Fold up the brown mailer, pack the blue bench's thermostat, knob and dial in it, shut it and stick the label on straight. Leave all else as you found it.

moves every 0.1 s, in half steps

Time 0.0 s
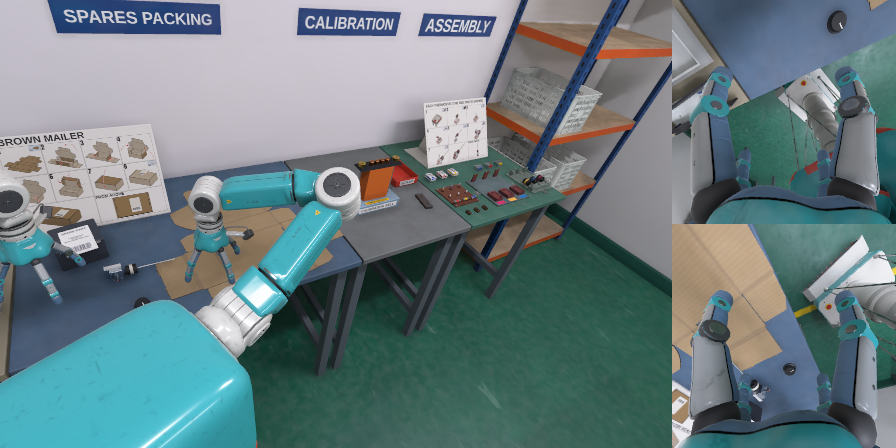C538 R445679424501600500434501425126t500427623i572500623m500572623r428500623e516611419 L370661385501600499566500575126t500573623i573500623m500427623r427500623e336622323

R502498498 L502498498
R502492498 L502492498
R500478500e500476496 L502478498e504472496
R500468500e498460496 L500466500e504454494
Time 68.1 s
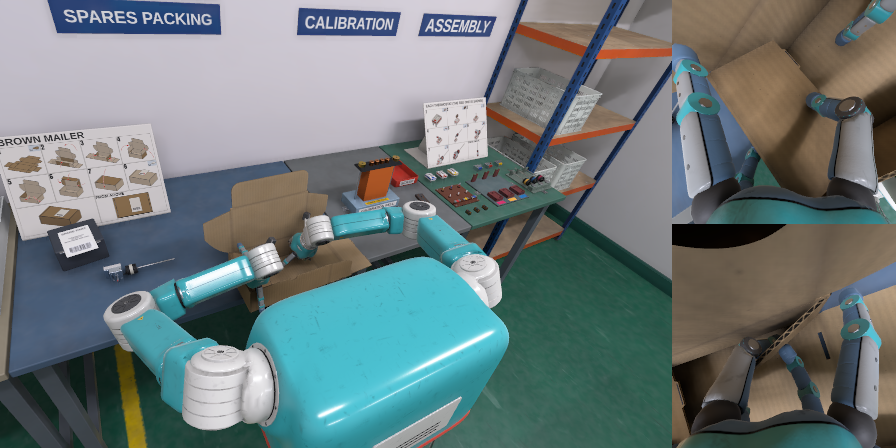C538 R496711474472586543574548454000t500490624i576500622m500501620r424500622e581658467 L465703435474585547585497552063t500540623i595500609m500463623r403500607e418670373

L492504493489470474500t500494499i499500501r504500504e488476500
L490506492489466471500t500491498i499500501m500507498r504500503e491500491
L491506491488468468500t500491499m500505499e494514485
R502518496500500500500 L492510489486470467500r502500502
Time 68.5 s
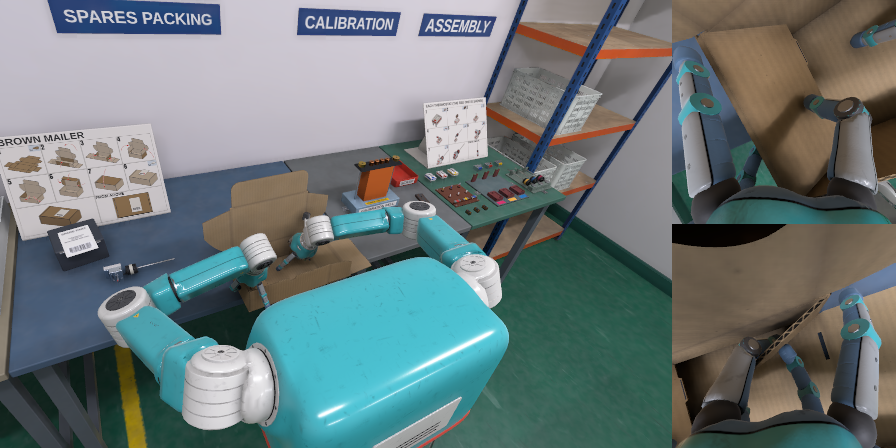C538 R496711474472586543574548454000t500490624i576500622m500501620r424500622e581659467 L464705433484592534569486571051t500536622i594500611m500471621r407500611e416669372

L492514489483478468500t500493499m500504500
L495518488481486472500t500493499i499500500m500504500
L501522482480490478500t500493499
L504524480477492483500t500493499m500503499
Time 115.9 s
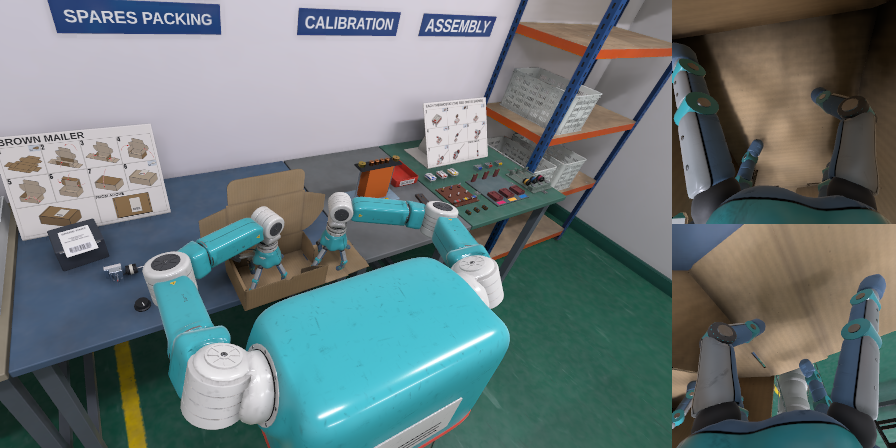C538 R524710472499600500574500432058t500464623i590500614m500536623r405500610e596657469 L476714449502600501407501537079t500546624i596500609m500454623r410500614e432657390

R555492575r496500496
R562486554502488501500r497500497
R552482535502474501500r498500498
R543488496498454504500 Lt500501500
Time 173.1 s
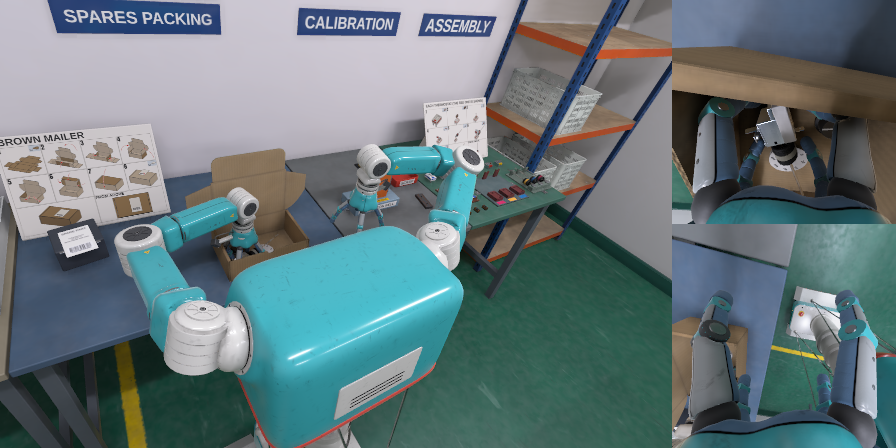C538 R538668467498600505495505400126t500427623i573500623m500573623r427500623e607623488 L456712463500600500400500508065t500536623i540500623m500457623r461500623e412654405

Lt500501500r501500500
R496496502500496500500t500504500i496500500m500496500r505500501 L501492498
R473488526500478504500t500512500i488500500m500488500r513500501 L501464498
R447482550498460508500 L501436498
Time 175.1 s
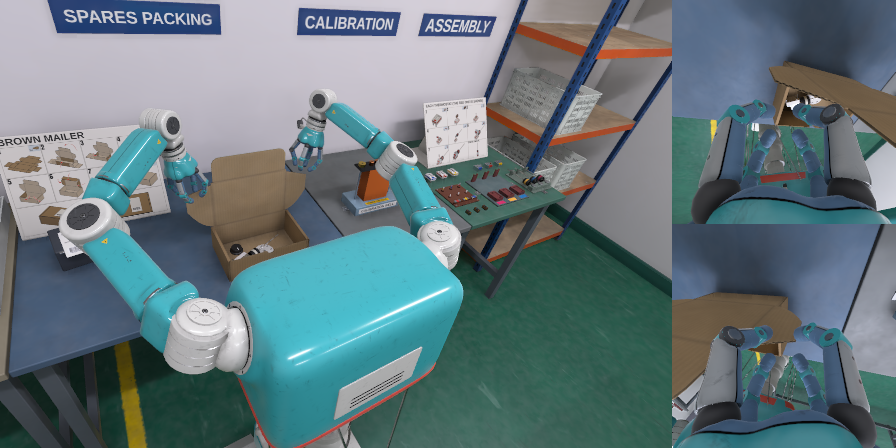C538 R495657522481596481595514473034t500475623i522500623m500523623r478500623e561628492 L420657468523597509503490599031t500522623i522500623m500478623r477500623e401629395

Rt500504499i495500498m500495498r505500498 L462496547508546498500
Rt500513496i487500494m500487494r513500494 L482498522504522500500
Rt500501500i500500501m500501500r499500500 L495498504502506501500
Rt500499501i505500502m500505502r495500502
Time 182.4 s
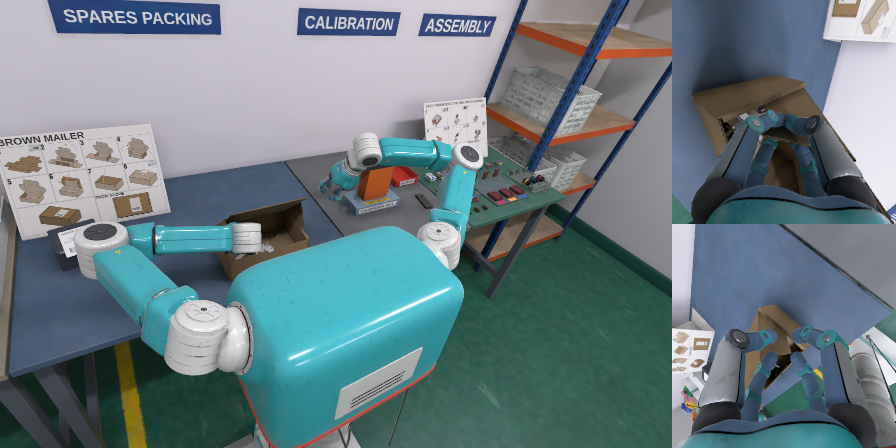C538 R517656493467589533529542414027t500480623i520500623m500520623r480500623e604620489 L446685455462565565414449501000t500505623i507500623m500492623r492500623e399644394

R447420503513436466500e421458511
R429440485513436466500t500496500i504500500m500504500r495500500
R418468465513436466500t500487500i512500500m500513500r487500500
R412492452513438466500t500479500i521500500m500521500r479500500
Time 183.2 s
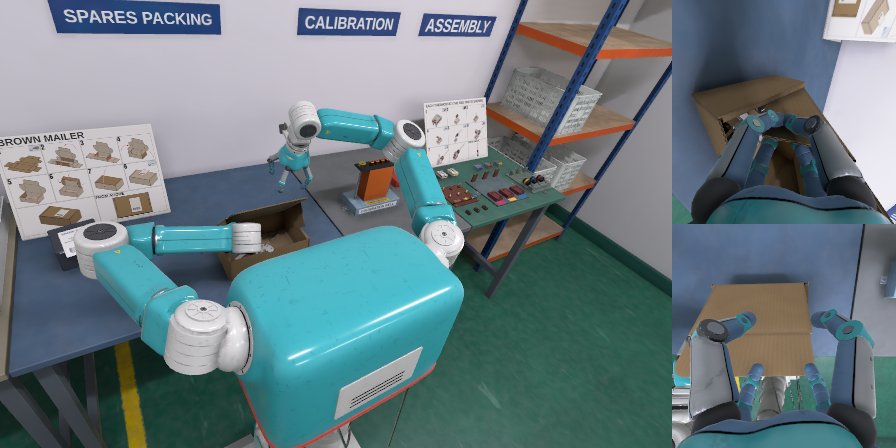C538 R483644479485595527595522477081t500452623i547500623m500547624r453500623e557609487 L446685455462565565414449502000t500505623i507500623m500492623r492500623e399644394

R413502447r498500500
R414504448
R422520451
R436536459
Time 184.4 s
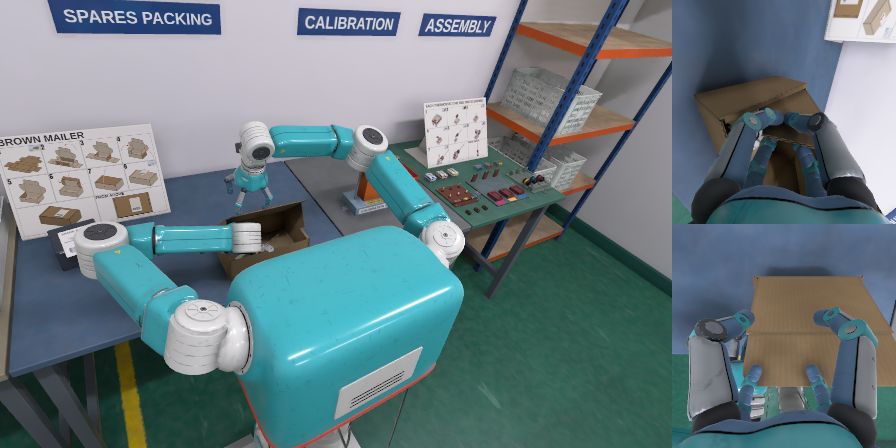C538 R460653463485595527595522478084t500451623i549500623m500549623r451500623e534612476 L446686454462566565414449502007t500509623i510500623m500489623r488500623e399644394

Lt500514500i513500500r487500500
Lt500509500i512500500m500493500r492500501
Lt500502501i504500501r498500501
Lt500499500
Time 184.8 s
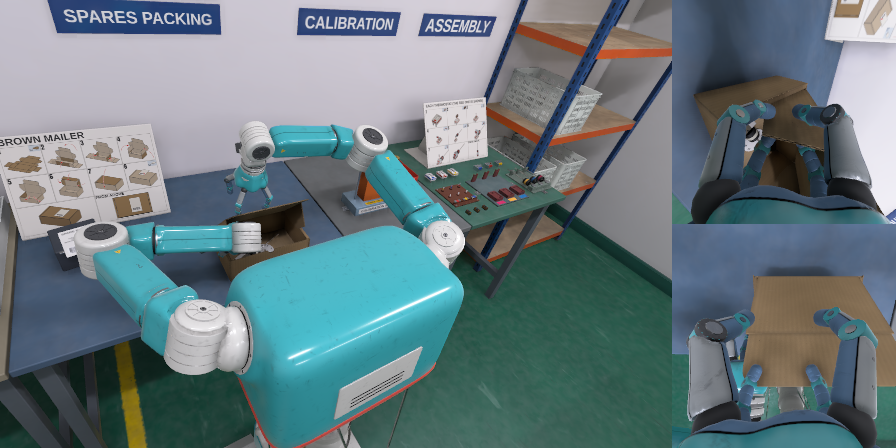C538 R460653464485595527595522478084t500451623i549500623m500549623r451500623e534612476 L446686455462566564414449502028t500521623i522500623m500480623r478500623e399644394

Li498500500r502500500
hold
hold
L507486488
L513476478
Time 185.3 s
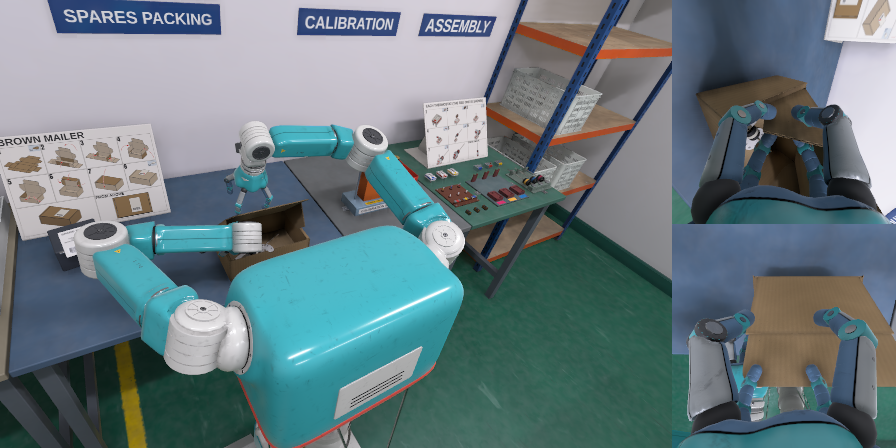C538 R460653464485595527595522478084t500451623i549500623m500549623r451500623e534612476 L447684453462566565414449502027t500520623i520500623m500480623r480500623e399644394

L519466469499504497500e502480501
L515462463496506491500e491474488
L485470456480508479500e457474444
L452484455466514470500e434474397
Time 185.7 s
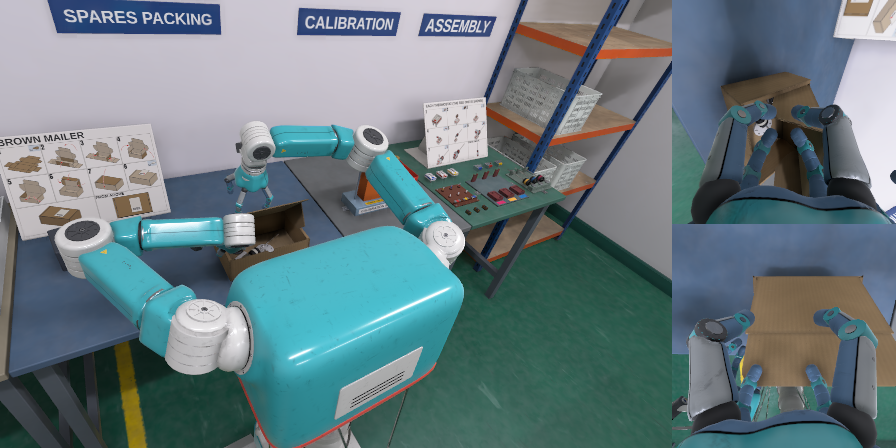C538 R460653464485595527595522478084t500451623i549500623m500549623r451500623e534612476 L446678445473576559409460511027t500520623i520500623m500480623r480500623e395639389

L441502462474536489500e437486380
L444518473491556515500e450496386
L446530477500566528500e464496389
L444528480501568529500e474490388
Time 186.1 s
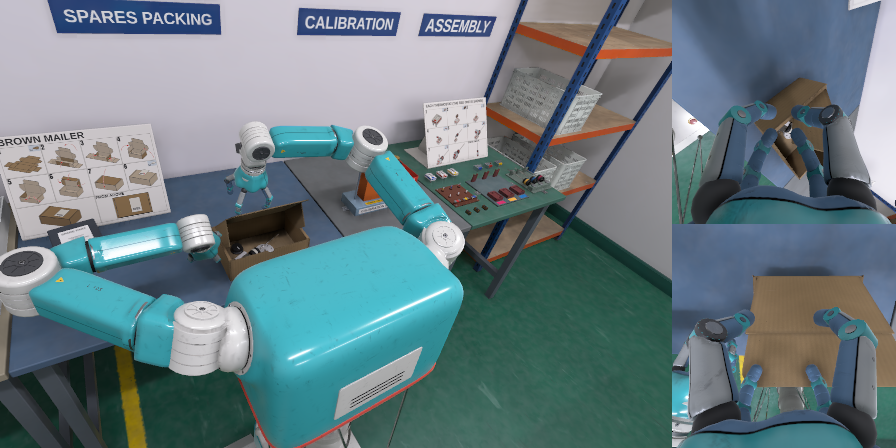C538 R460653464485595527595522478084t500451623i549500623m500549623r451500623e534612476 L434683439491579560426454550027t500520623i520500623m500480623r480500623e384637364

L443526487501570529500e484482399
L444528496501570529500
L449528516501568529500
L452524534501568529500
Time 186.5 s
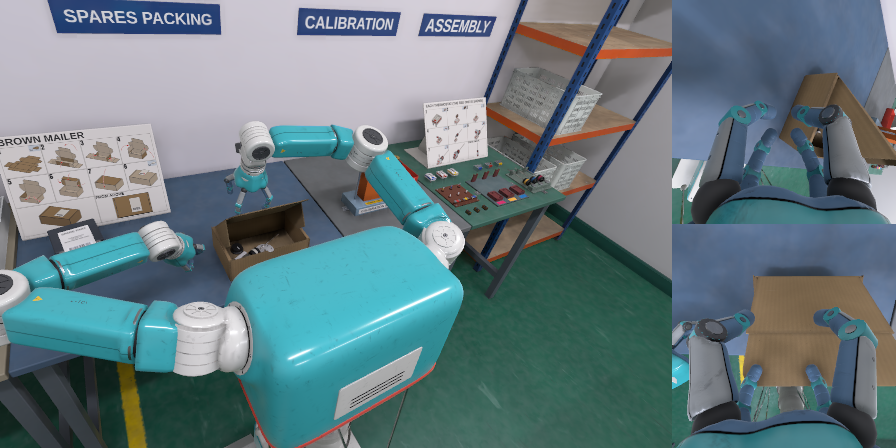C538 R460653463485595527595522478084t500451623i549500623m500549623r451500623e534612476 L422690440506579562471442576027t500520623i520500623m500480623r480500623e382633347

L458520542502568527500
L466516545502564527500
L480508530501542517500
L495500509500516507500
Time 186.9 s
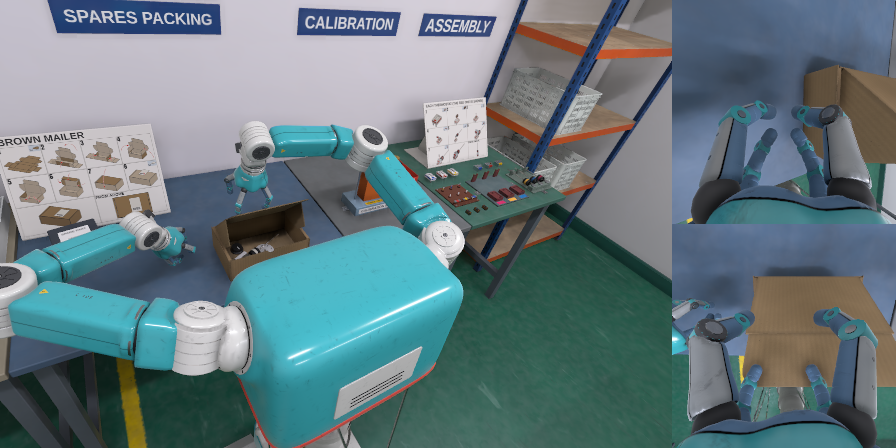C538 R460653464485595527595522478084t500451623i549500623m500549623r451500623e534612476 L416693448517580558509440580027t500520623i520500623m500480623r480500623e382634351

L501496498
hold
hold
Lt500506503i509500503m500494503r491500503
Lt500522505i529500505m500478505r471500505
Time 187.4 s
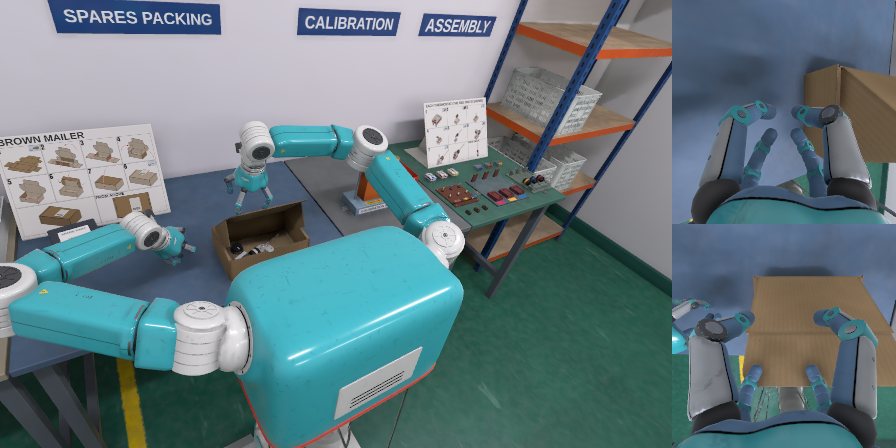C538 R460653464485595527595522478084t500451623i549500623m500549623r451500623e534612476 L416693448517580558510440579029t500521623i521500623m500479623r479500624e382634351

Lt500538504i560500496m500460504r440500495
Lt500545498i564500486m500454498r436500486
Li550500482m500465495r450500482
Lt500519495i527500485m500480495r473500485
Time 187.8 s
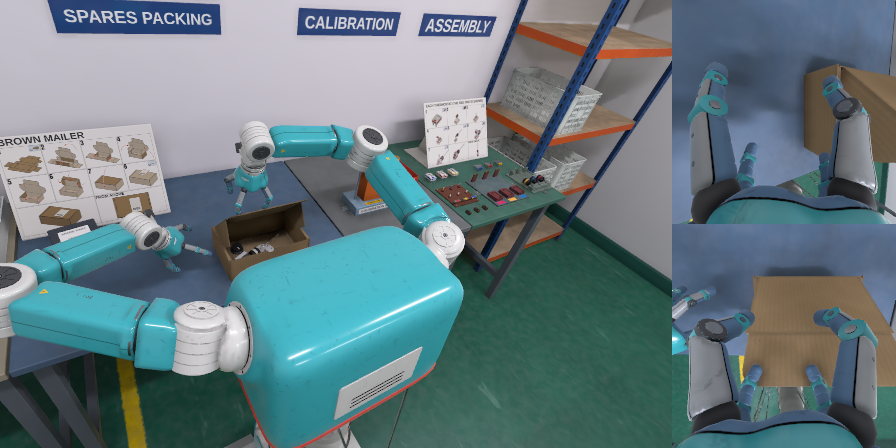C538 R460653464485595527595522478084t500451623i549500623m500549623r451500623e534612476 L416693448517580558510440579116t500566626i584500618m500436626r417500618e382634351

Rr499500500 Li513500490r488500491
Lr494500495
Rm500501500 L503498499t500497500m500502500
L510502506t500487500m500512500
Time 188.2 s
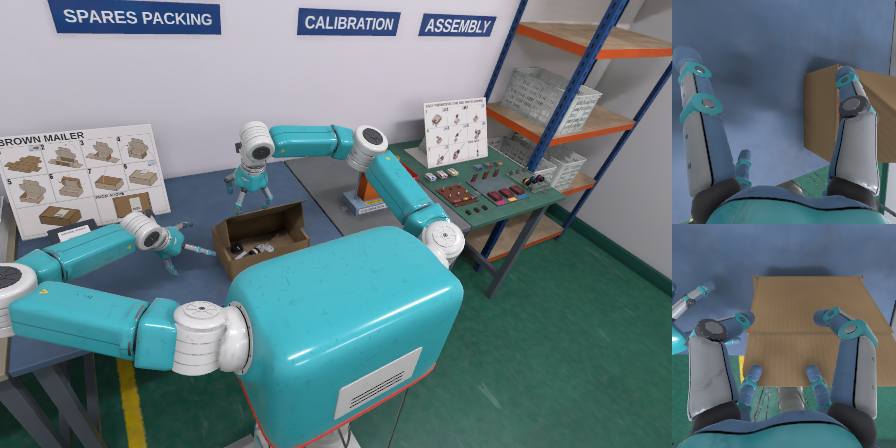C538 R460653464485595527595522478084t500451623i549500623m500549623r451500623e534612476 L417693448517580558510440579126t500572623i594500611m500428623r404500609e382634351

L521506512500502500500
Rm500501499 L526508515t500493500m500506500e502504527
L527510517t500495501i502500498m500509502r502500501
L540516522492500498500t500504499i503500498m500501499r499500500
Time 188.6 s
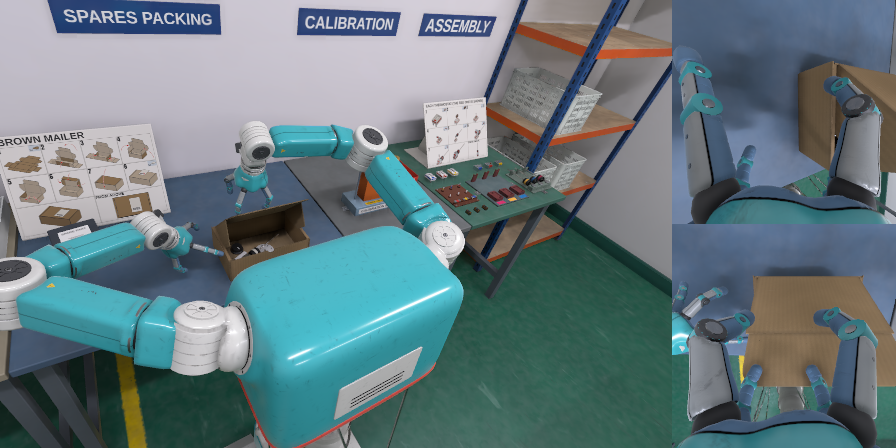C538 R460653464485595527595522478084t500451623i549500623m500549623r451500623e534612476 L422695452517580558511440579108t500561624i594500611m500439624r404500609e383635357

L553524525486500496500t500501499m500502499
Rm500500501 L550524530496500500500t500500499m500499499r499500499
R502498497 L538522530510500503500t500485501i499500500m500519500r503500502
R508508491502500501500 L523520516504500500500t500498500i501500499m500499500r500500501
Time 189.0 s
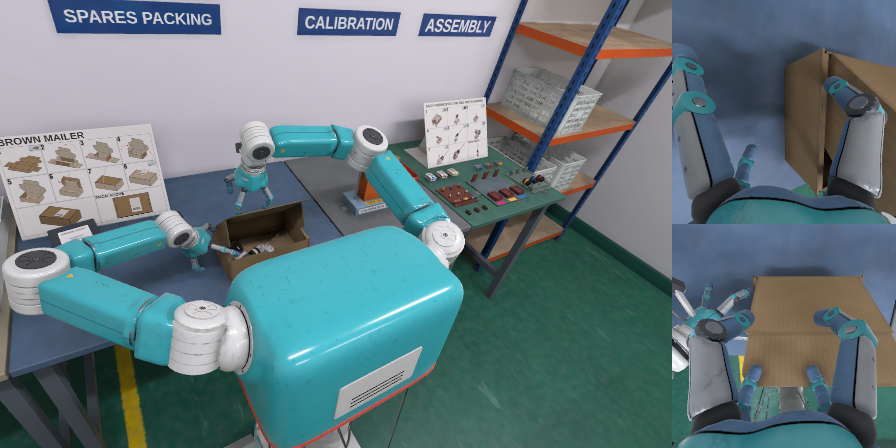C538 R460653463485595527595522478084t500451623i549500623m500549623r451500623e534612476 L431701458518581556510442581102t500559623i595500609m500443624r404500609e385641368

R514518485503502502500 L511516502491500495500
R517524480507502504500 L505510496489500496500t500506499
R515528474510500506500 L502506497t500502500m500495499
R514532476510500506500
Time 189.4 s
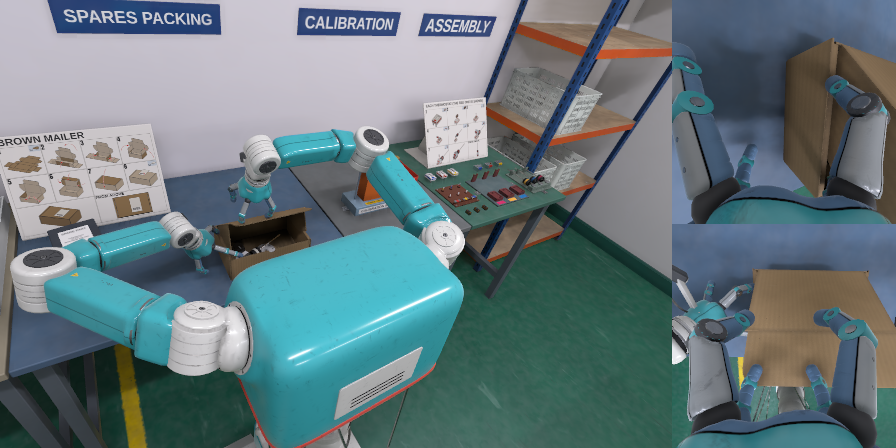C538 R463658459482593532594526478084t500451623i549500623m500549623r452500623e535613477 L433704458520583552509445583108t500563622i596500608m500441624r405500609e386642370

R513534478509500505500 Lr499500499
R510538483509500505500 Lt500495501r498500498
R506540490510500506500m500501500r497500500 Lt500494501
R500542500510500506500 Lt500493501r497500498
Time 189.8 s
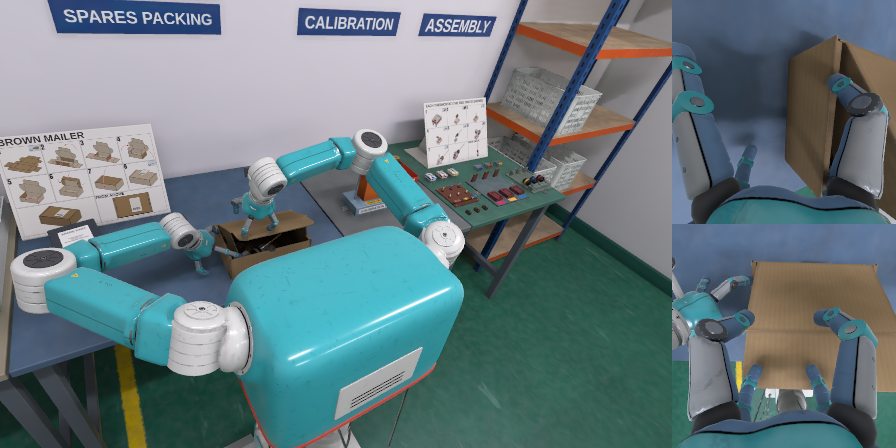C538 R465666456478590538593531480084t500451623i549500623m500548623r452500623e535615478 L433704458519583553510445583110t500564622i596500608m500441623r406500610e386642370

R496542507509500505500 Lt500492502
R493538512509500505500
R491532515509500505500 Lt500492502r498500498
R490526517508500502500r498500500 Lt500492501
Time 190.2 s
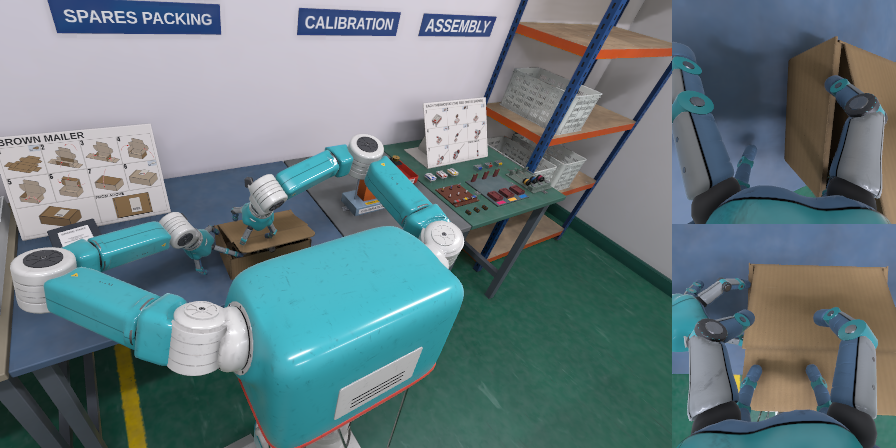C538 R463674458475586544592536482084t500451623i549500623m500549623r451500623e534620478 L433704458520583552509445583107t500562623i596500608m500441623r403500608e386642370

R488522521
R485518526497500498500
R484516530486500492500 Lt500492501
R487512529481500489500
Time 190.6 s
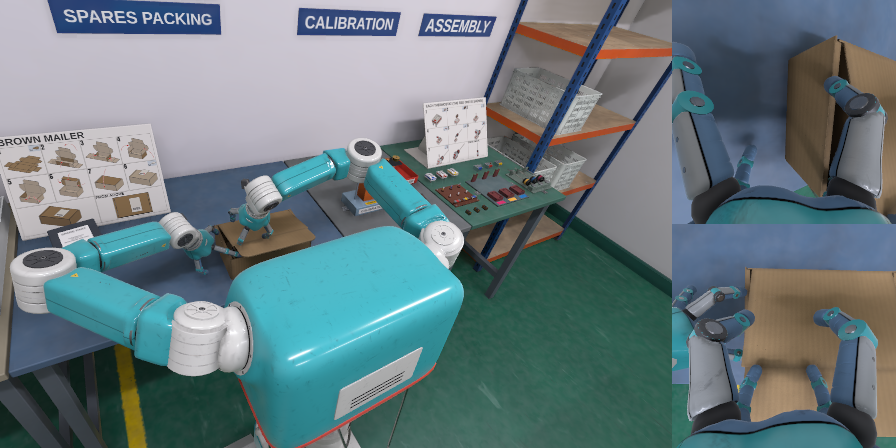C538 R461678464477588541592533481086t500451623i549500623m500551623r450500623e534623479 L433704458520583553510445583107t500561623i596500608m500441623r403500607e386642370

R487508522482500491500r499500500 Lr500500501
R487506518482500491500m500496500r501500500 Lt500492501
R490504517482500491500 Lt500492501
R494500510490498494500m500496500 Lr501500500
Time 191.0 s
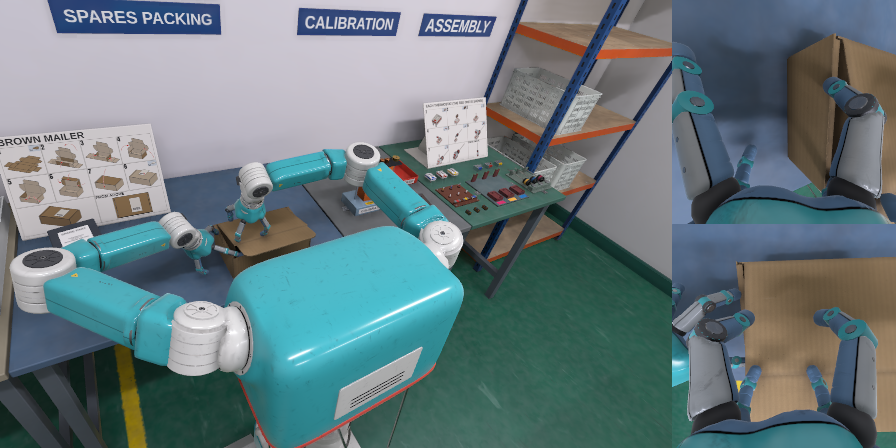C538 R458680468484595528595522477085t500451623i549500623m500549623r450500623e533626479 L433703458520583553509445583106t500560623i596500608m500441623r402500607e386642370

R498498503m500498500 Lr500500499
R500496500500500500500m500500501 Lt500492500
Rm500501500 Lt500493500r500500501
hold
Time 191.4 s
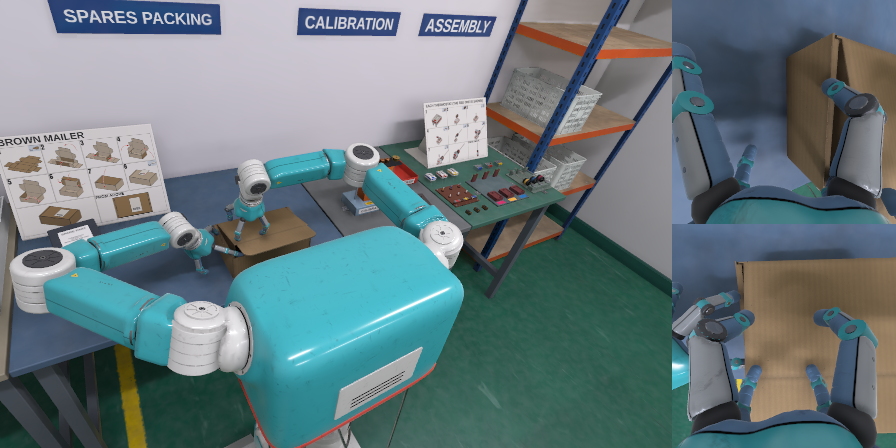C538 R458680468485595526595521477084t500451623i549500623m500549623r450500623e533626479 L433703458520583552509445583104t500558623i596500608m500441623r402500607e386642370

Lr500500499
Lt500494501r502500501
Lr502500502
Rr501500500 Lt500495501
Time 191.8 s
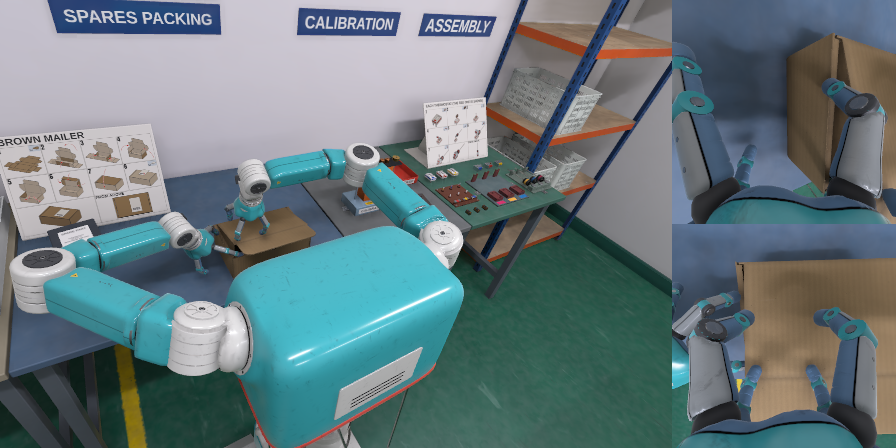C538 R458680468485595526595521477084t500451623i549500623m500549623r451500623e533626479 L433703458520583553509445583104t500559623i596500608m500441623r403500607e386642370

Lr503500503
R501498498t500497500i503500500m500504500r498500500 Lr502500502
R512492491t500489500i511500500m500514500r489500500
R526484480500498500500t500481500i519500500m500525499r481500500 Lt500495501r503500503
R532480477t500481501i521500500m500529498r478500500 Lr503500503
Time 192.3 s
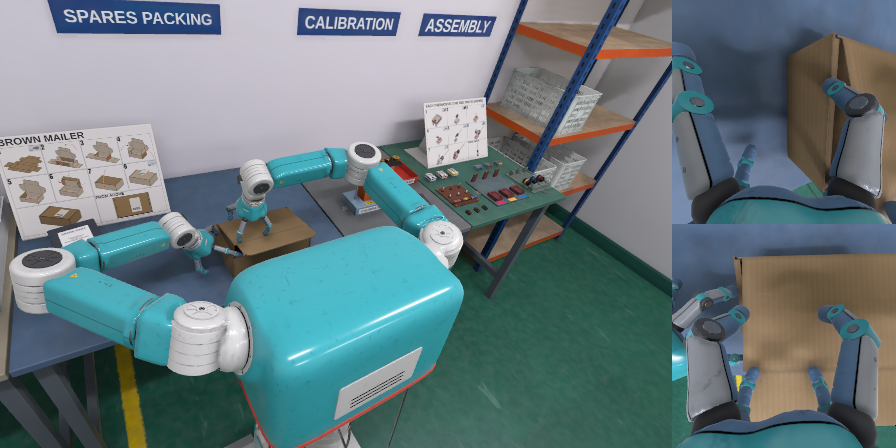C538 R461679466485595526595521478102t500442623i558500624m500557624r443500623e535625480 L433703458520583553509445583105t500559623i596500608m500441623r403500608e386642370

R533480476502498501500m500528493
R532482475502496501500t500494500
R531482476t500497499
R524502479m500494503
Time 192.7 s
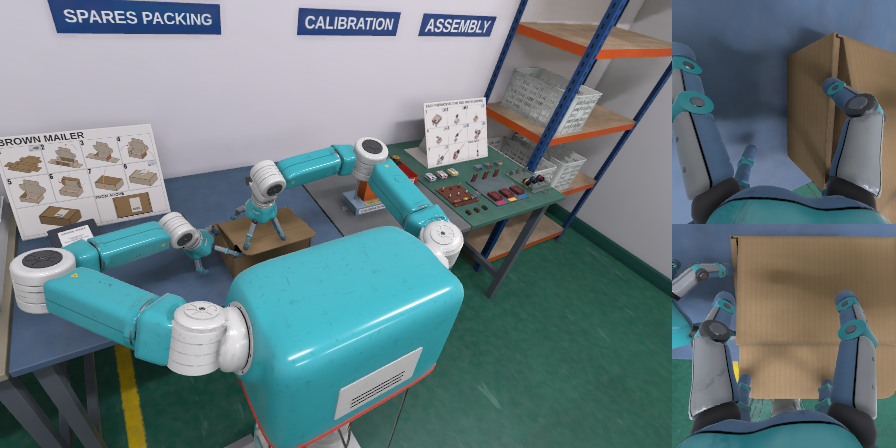C538 R467675461484595527595522480126t500429624i573500623m500582620r427500623e538622482 L433703458520583552509445583105t500559623i596500608m500441623r403500608e386642370

R514530485502500501500m500492503 Lt500495501
R509548489503500502500m500493503
R506554490505498503500m500497500
R505548491507498504500m500499498
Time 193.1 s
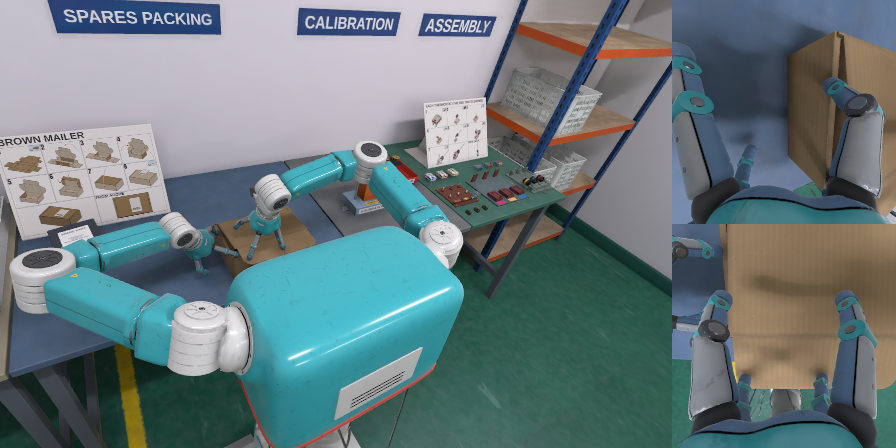C538 R470684458482594529595524480126t500427623i573500623m500572625r427500623e538626483 L433703458520583553509445583106t500560623i596500608m500441623r403500608e386642370

R503538495510500506500
R498532499512500507500m500501496 Lt500494500
R496530502511500509500m500501496
R496528507511500509500
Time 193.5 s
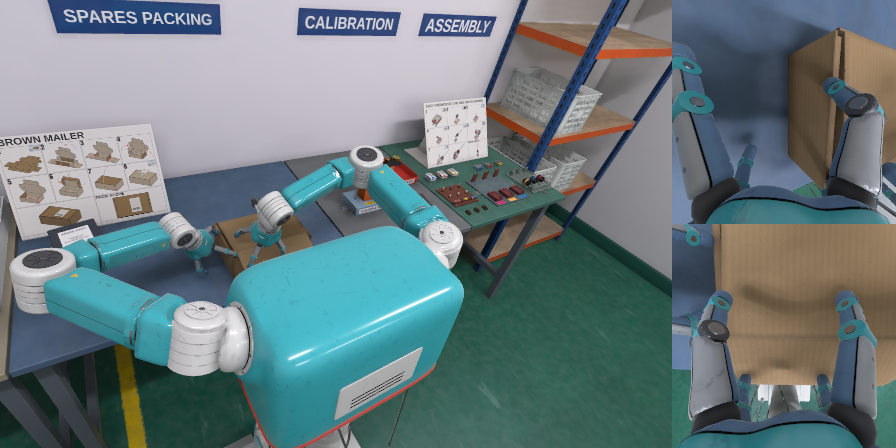C538 R470691458478591536594530483126t500427623i573500623m500572622r427500623e537630483 L433703458520583552509445583105t500560623i596500608m500441623r404500608e386642370

R494526510514500508500m500501499
R491520511512502507500
R490516513510502506500m500501501r501500500
R492508514507500504500m500500502
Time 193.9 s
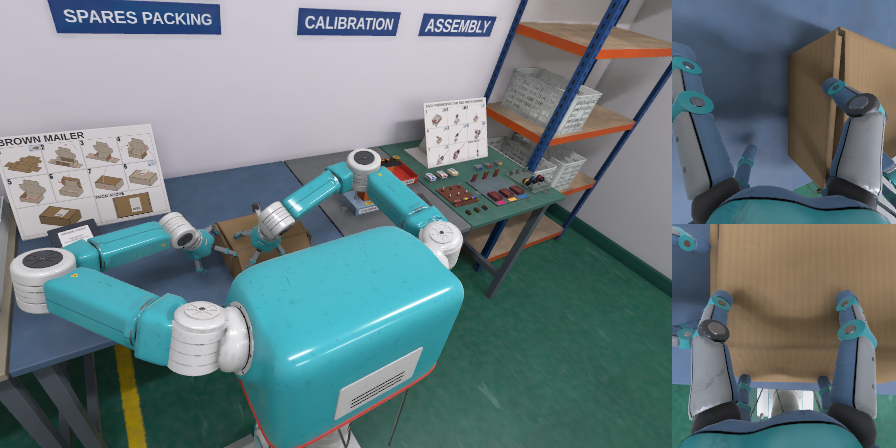C538 R468695460474587542592535485126t500427623i573500623m500573621r427500623e536632482 L433703458520583552509445583105t500559623i596500608m500441623r404500609e386642370

R492500514
R491488515m500499502 Lr501500501
R490478517m500498502e499480497 Lt500496501
R490470517r502500501e504476500
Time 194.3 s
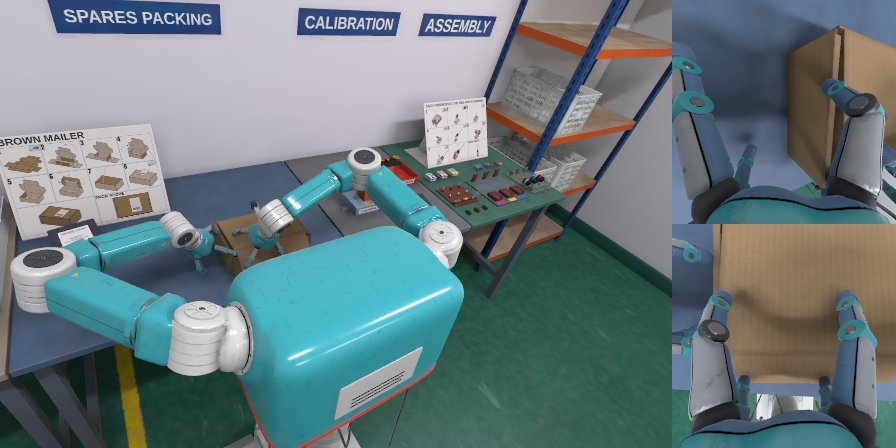C538 R467693463473586543592536486126t500427623i573500623m500576621r425500622e537630482 L433703458520583552508445583104t500558623i596500608m500441623r405500610e386642370

R490464517m500495503 Lt500497501
R491460515m500494503r504500502
R491460515m500493503r505500502 Lt500498501
R491460515m500493503r505500502
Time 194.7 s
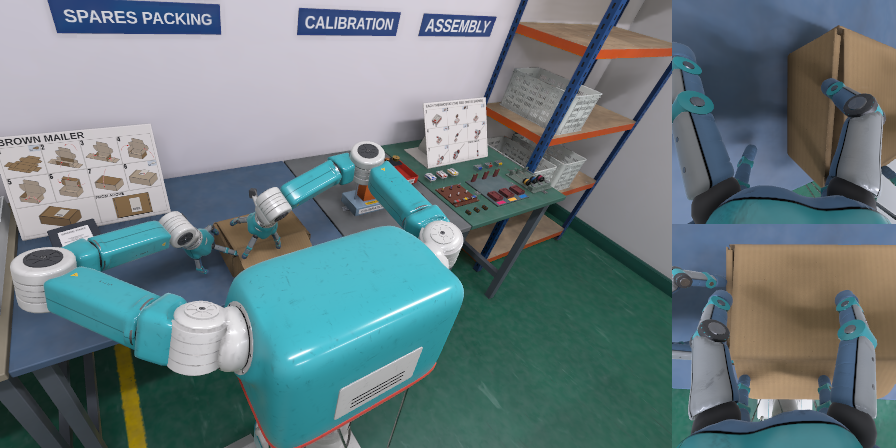C538 R465685465473586543592536485126t500427623i573500623m500574623r427500623e538625482 L433703458520583552508445583104t500558623i596500608m500441623r405500610e386641370

R492462514r502500501
R493464512m500499500r499500500
R493468512m500502499 Lt500499500r500500499
R495480509
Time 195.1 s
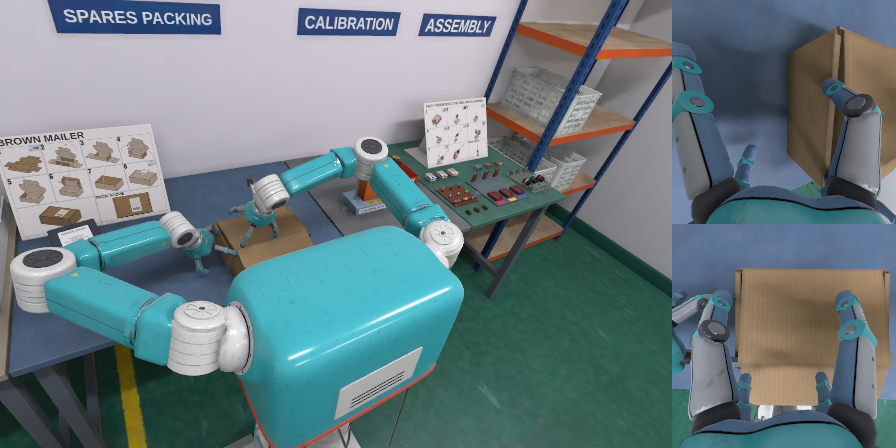C538 R463678469473586543592536486126t500427623i573500623m500570624r428500623e539622482 L433703458520583552508445583104t500558624i596500608m500441623r405500610e386641370

R499490502 Lr498500497
hold
Lt500499500
hold
Lt500500499r497500496
Lr497500496
Lr497500496
Lr497500496
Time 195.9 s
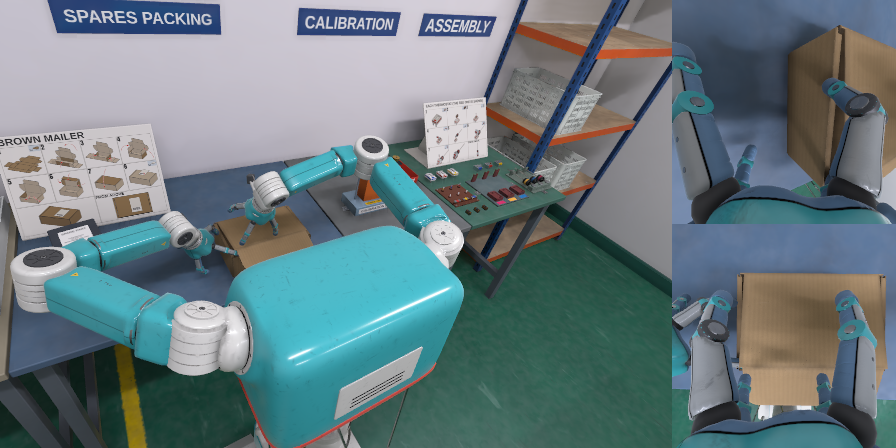C538 R463677469473586544592536486126t500427623i573500623m500572624r427500623e539621482 L433703458521583552508446584105t500559623i596500608m500441623r405500609e386641370

Rt500502500i498500500m500499500r502500500 Lr497500496
R522496518487496506500t500510500i490500500m500491500r510500500 Lr497500495
R556496543470492515500t500512500i488500500m500489500r511500500 Lt500500501r496500494
R576496560458490519500t500511500i489500499m500490499r511500499 Lr496500494
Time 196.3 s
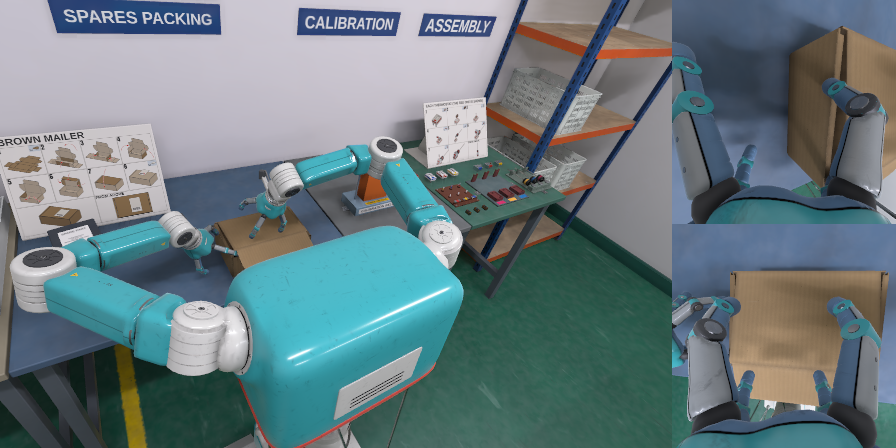C538 R471677475465589529590540483112t500437623i563500624m500563624r437500624e550624488 L433703458521583552508446584105t500559623i596500608m500441623r404500608e386641370

R578494561454488522500t500508500i490500499m500491499r510500499 Lr497500495
R573498560454488522500t500506500i489500500m500490500r511500500 Lt500501500r496500495
R574506563457490521500t500505500i488500500m500489500r512500500 Lr496500494
R567516566457490521500t500505500i488500500m500488500r512500500 Lr496500494
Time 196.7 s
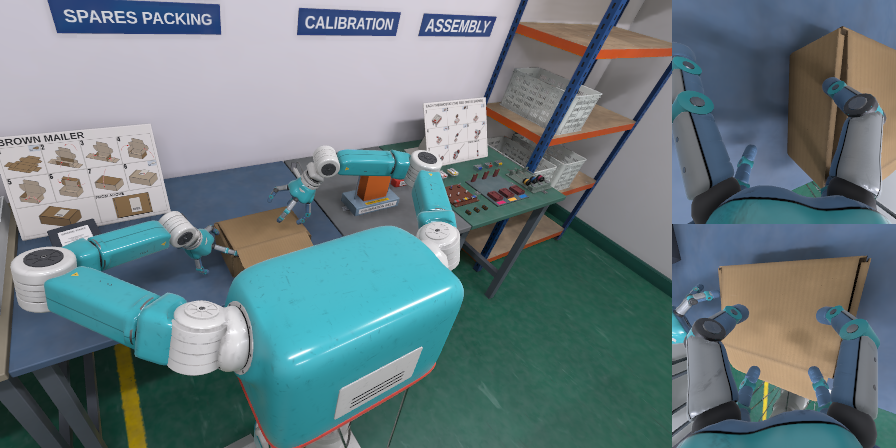C538 R487678488450586495584548475093t500445623i550500623m500552623r449500623e582633495 L433703458520583552508446584105t500560623i596500608m500441623r403500608e386641370

R561524569455488520500t500506500i488500500m500489500r512500500 Lr495500493
R557530572455488520500t500508500i488500500m500488500r512500500 Lr495500493
R554534570457488521500t500508500i488500500m500488500r512500500 Lr494500492
R534538544470492515500t500509500i488500500m500488500r512500500 Lr494500492
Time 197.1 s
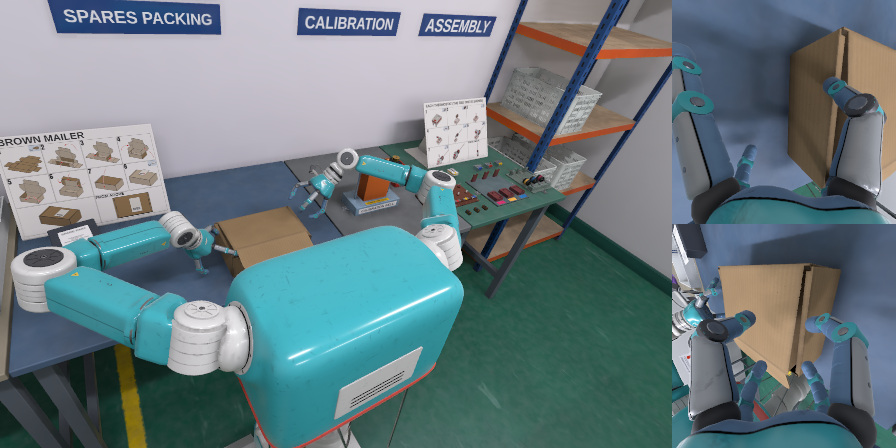C538 R498685502439571465579550466072t500454623i537500623m500539623r463500623e596647493 L433704458520583552508446584106t500560623i596500608m500441623r402500607e386641370

R505542510487496506500t500508500i488500500m500488500r512500500 Lr494500491
R491538492t500511500i488500500m500487500r512500500 Lr494500491
R491534492t500512500i488500500m500487500r512500500 Lr494500491
R494528494t500512500i487500500m500487500r513500500 Lt500499500r494500491
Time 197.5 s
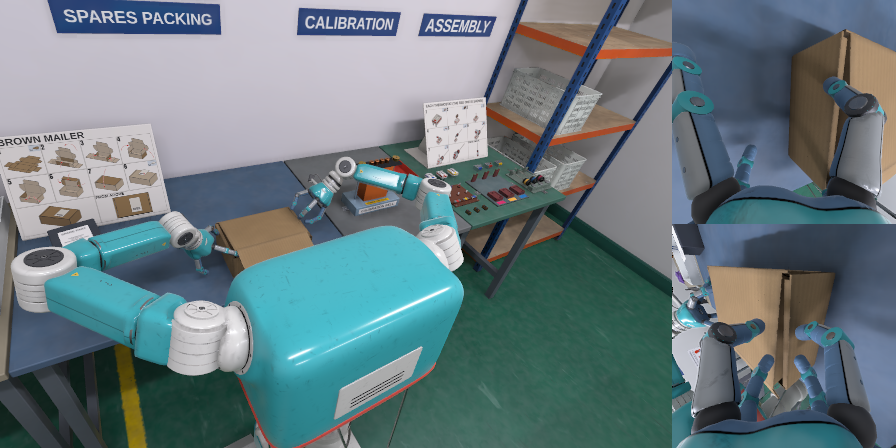C538 R497694502439569462579550465045t500466624i524500624m500525624r476500624e595653492 L433704458520583552508446584106t500560623i596500608m500441623r400500605e386642370

R496524495t500513500i487500500m500487500r513500500 Lr495500492
R498516496t500513500i494500500r508500500 L501488498r495500492
Rt500513499i493500499m500493499r505500500 L500472500r495500493
Rt500508499m500496498r502500499 L502456501502498501500t500501500r495500493e500468500
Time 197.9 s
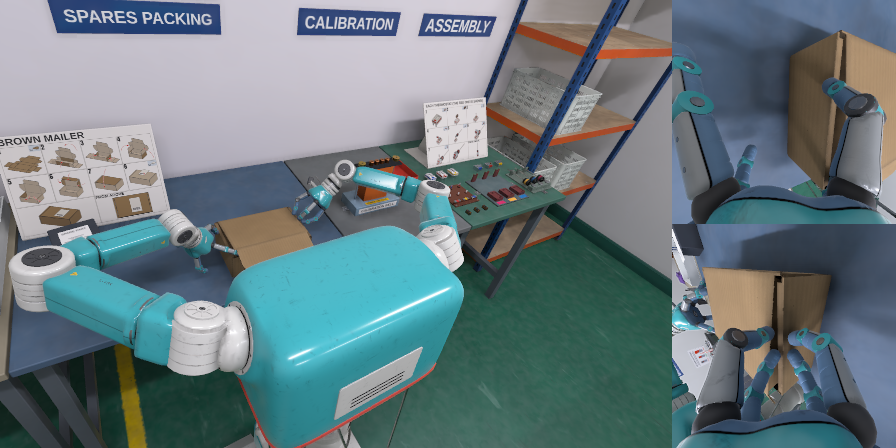C538 R497695502438569463578552465023t500477624i515500623m500514624r486500623e595655492 L433701458519583552509446584105t500559623i596500608m500441623r400500605e386640370

Rt500506496i490500495m500491495r508500496 L503444499500494500500r495500492e499464497
Rt500504497 L501442503r494500491
Rm500494497 L496448507r494500491
Rr502500499 L494452510r494500491
